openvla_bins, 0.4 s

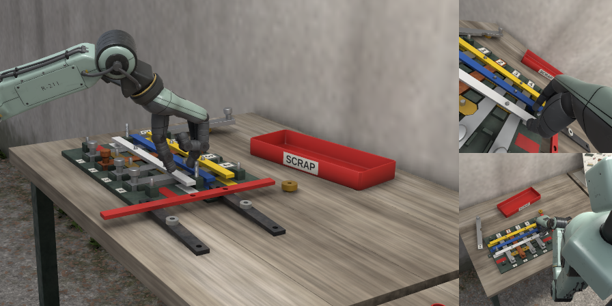R -94 17 1460, 3 95 32, 86 -19 47, 11, tips 19 35 149, 21 77 150, 8 52 89, -13 48 80. Base. Camera 501, 1 -95 -30

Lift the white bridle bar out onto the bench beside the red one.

129 145 133 126 127 129 7 128 132 128 128 125 128 128 128 128 128 128 128 128 128 128
